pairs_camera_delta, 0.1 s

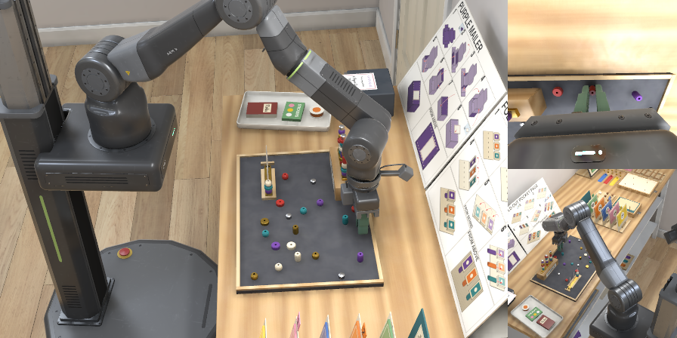R 233 122 1734, 6 77 64, 9 64 -77, 12. Camera 1244, -6 -77 -64

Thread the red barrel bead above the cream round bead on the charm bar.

position x=+0 y=-1 z=-1 grip=-12
